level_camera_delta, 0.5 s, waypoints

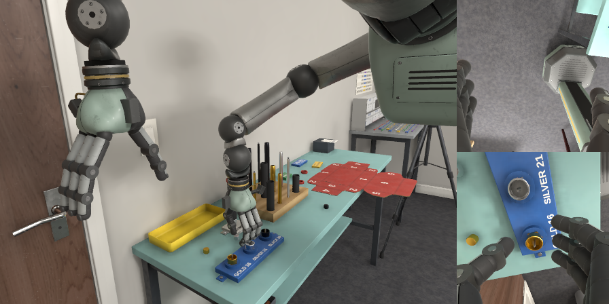R 16 457 780, 1 100 0, 66 0 -75, 42, tips 0 -30 145, 23 29 147, 0 30 147, -23 29 147. L -167 158 421, 0 100 0, 60 0 80, 126, tips 0 76 145, 23 -74 147, 0 -74 147, -23 -74 147. Base. Camera 524, -1 26 97, 100 4 0

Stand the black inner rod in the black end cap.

R504499504500500500500t500500500i500499499m500501500r500499499 L505497505499500500500 B518383620
